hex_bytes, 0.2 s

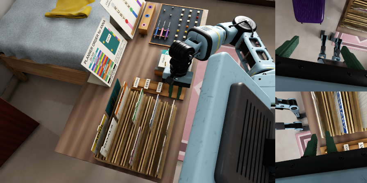R 78 870 402, -10 91 -40, -96 2 29, 22. L -35 648 -67, 0 100 0, 28 0 96, 110. Base. Camera 1036, -8 89 44, 100 9 0

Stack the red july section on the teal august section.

82380A82B7F17D57C7CCC800800800800800800000800800800
